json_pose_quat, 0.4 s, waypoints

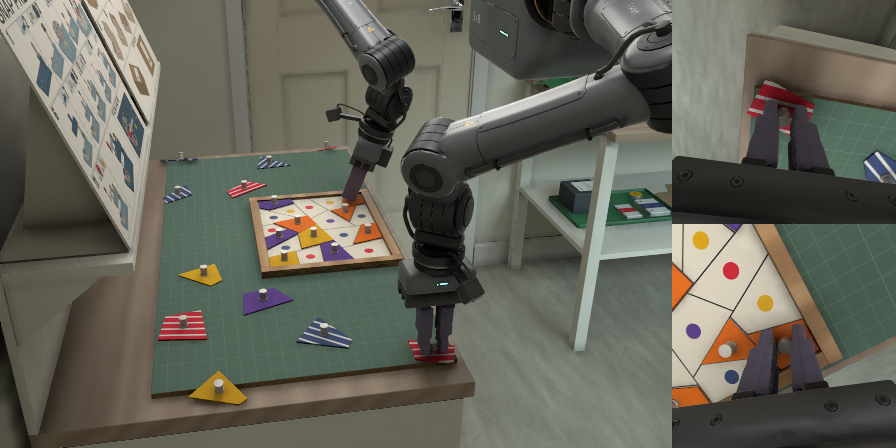R 314 -104 890, 32 -11 -94, -33 -94 0, 17. L 296 405 880, 0 0 -100, 100 0 0, 15. Base. Camera 574 1246 1499, -15 -88 -44, -99 17 -1
{"right": {"position": [0.314, -0.104, 0.890], "rotation": [0.028, 0.971, -0.164, 0.171], "gripper": 0.017}, "left": {"position": [0.296, 0.405, 0.880], "rotation": [0.001, 0.707, 0.707, 0.002], "gripper": 0.015}, "base": [0.000, 0.000, 0.000]}

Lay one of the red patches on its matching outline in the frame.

{"right": {"rotation": [0.029, 0.971, -0.163, 0.171], "gripper": 0.022}, "left": {"position": [0.296, 0.405, 0.882], "rotation": [0.002, 0.711, 0.703, 0.002], "gripper": 0.000}, "base": [0.000, 0.001, 0.000]}
